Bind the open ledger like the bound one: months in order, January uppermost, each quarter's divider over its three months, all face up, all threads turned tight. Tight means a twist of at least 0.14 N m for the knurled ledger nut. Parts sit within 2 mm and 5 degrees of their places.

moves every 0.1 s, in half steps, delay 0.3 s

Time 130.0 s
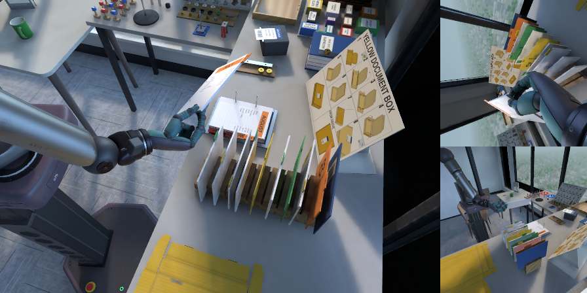C558 R484631360552484584567569472000t514540623i520554625m505553623r490541558l479538554e400544309

R516536585523528535500
R513540586522530533500
R510544586520534532500
R508550585519536530500
R507552584516540527500
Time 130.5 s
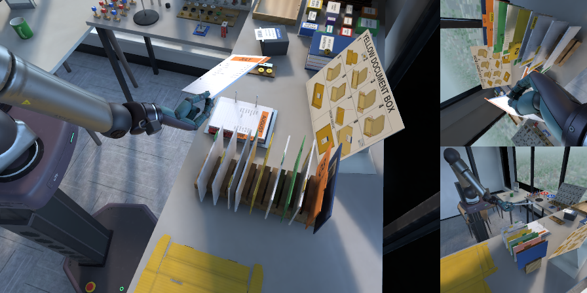C558 R489637376569485571543587477000t514540623i520554624m505553623r490541558l479538554e408545317

R503556582516542524500
R500558580513546520500
R498562576513548517500
R494564571510548514500
R489568566511548509500
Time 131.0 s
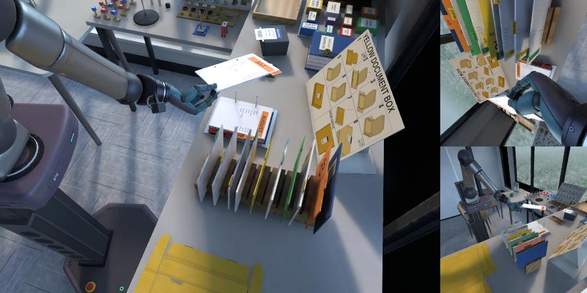C558 R493647392587492549520596481000t514540623i520554624m505553623r490541558l479538554e420549334

R486568560510550506500
R484568556509550501500
R480568551508550498500e539590609
R477570545509550494500
R474570538508548491500
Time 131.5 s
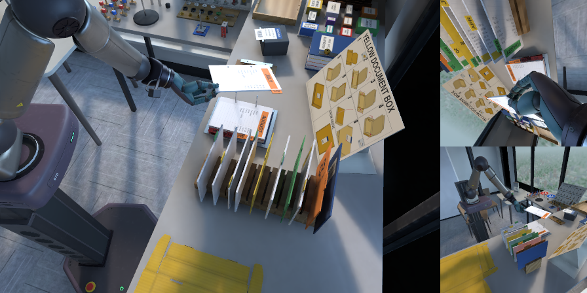C558 R493661406598496518507598484000t514540623i520553624m505553623r490541558l479538554e433561354

R475562529506542490500
R476552523505534491500
R483534513
R488516504502510497500
hold
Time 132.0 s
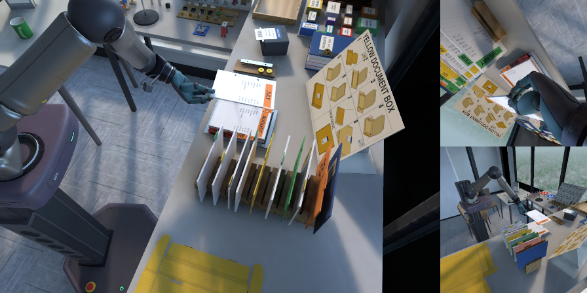C558 R489675413599492485506599487000t514539624i520553624m505553623r490541558l479538554e439579374

hold
hold
R498498499
hold
hold
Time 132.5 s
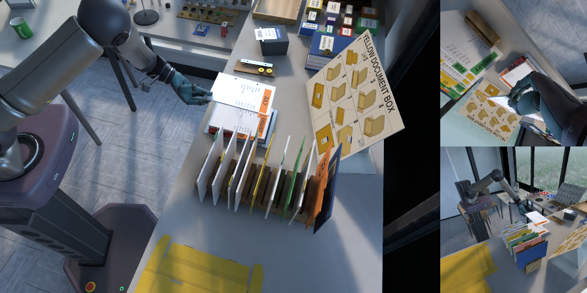C558 R487678414597491478506599487000t514539624i520553624m505553623r490541558l479538554e440585379

R499498497
R500498496
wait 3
R499514494494502494500
R498532492490504494500
R498544492490504494500
R499542494491504495500
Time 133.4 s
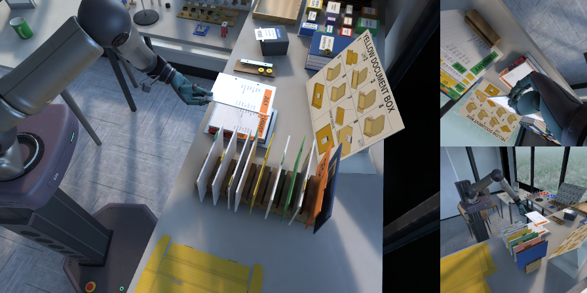C558 R487678414597491478506599487000t514539624i520553624m505553623r490541558l479538554e440585379

R499528494
hold
hold
hold
R498498499
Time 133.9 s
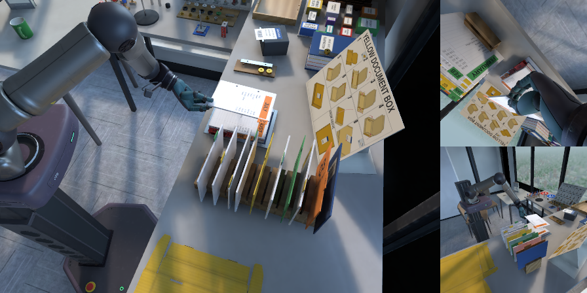C558 R488684413596487476509598481000t514539624i520553624m505553623r490541558l479538554e441593384

hold
hold
R498498499502498501500
R497500501
R498504499
R498510499
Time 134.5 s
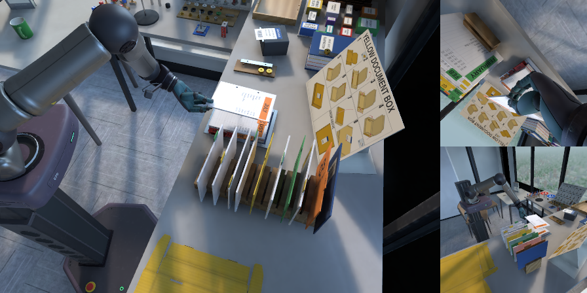C558 R488686413596486476509598481000t514539624i520553624m505553623r490541558l479538554e441593384

R498514499
R498516499
R497516498
R497520498
R497526498
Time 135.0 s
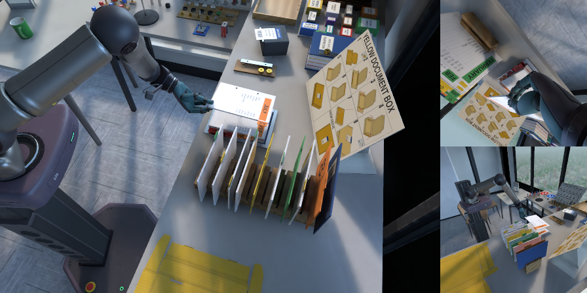C558 R488688413597488477508598481000t514539624i520553624m505553623r490541558l479538554e441594384

R499534497
R499542497500500500500
R499548497499500502500
R498542499495502511500
R498532499492506521500
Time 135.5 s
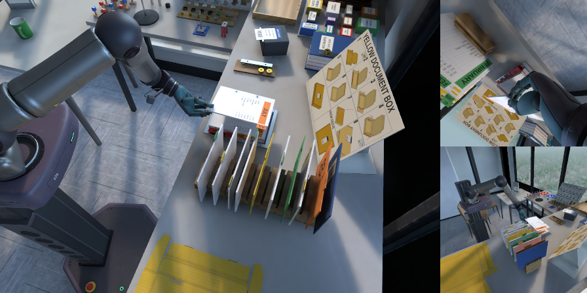C558 R488693413596487477508598481000t514539624i520553624m505553623r490541558l479538554e442598386

R498520499490508531500
R498514499488510538500
R498510499486512541500
R497508501486512541500
R497508501486512538500
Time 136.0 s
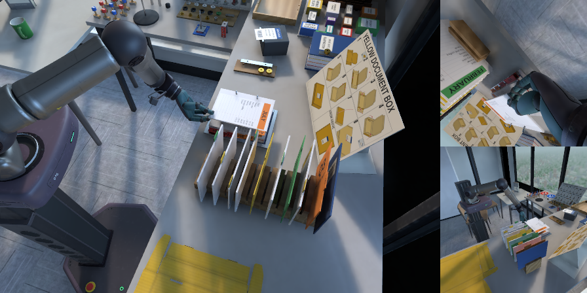C558 R488700413597496475499597478000t516540624i520555625m505551623r490541558l479538554e443604386

R497506501489510533500
R497504501492506524500
hold
R497500498499502506500
hold
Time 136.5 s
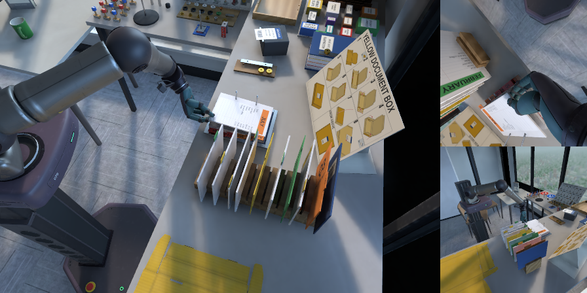C558 R487704413592520466469590470000t517541623i520556625m505551623r490541558l479538554e446605382

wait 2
Rt501518492i500489496m500493496
R497496498t501500500i500499500m500499500
R490492501t500498500i500502500m500502500
R481490505t500496500i499504500m500504500
R463490510
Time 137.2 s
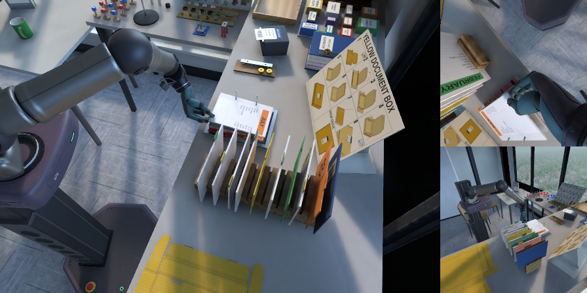C558 R487704413591523465465589469000t517541623i520557626m505552623r490541558l479538554e446606381

R454494514
R460496511i500500499
Rt499498500i501499499m500501500r500500502l500500501
Rt499497501i503499500m501503501l500500502
Rt498497501m501504502r499501504l500501504
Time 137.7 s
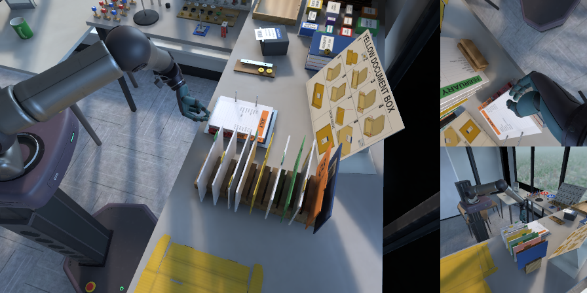C558 R482703415591524465465589469007t517536623i519561626m505556623r490541558l479538554e445605383

Ri502500500r500500504
Ri501500500l500501503
R499494497500498500500t500501500i501500500r500499504
R505472496499492497500t500506498i501497499m500498499r500500502
R512442491499482497500t500501500i501500500m501500500r500500502
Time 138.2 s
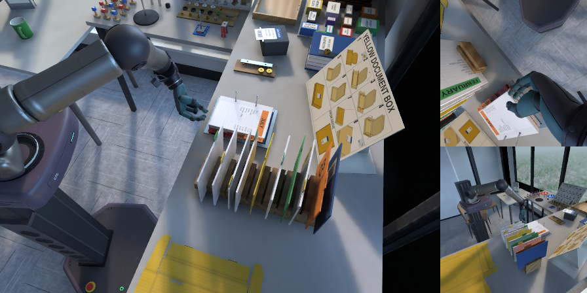C558 R480703416591524465465589469012t515533624i523560625m506560625r490541563l479539558e445605384

R521408485499470494500t500506498i500497499m500497499r500500499l500500499
R531384477496458491500t501512496i499494498m500494497r500500497l500500497
R539368468497450486500t502517494i498492497m499492496l501500497
R541362460493444484500t501511496r500500497
R545362450493444481500t499489504i501505502m500505503r500500503l500500503
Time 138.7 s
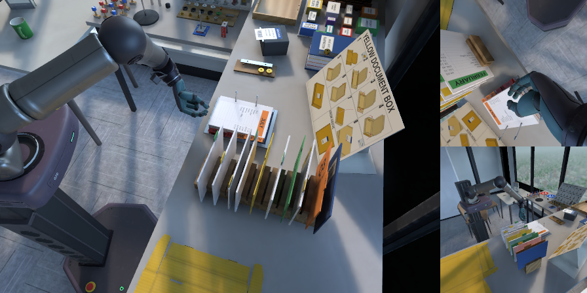C558 R483694415594522475470589465005t515538623i524558625m506558624r490540565l479539559e444598381

R549364441492444479500t500492503i501503502m501504503r500500503l500500502
R554370428489446477500t499491503m501504502l500500502
R556378417488448474500r500500501l500500501
R559388405486452473500
R560396396485456472500
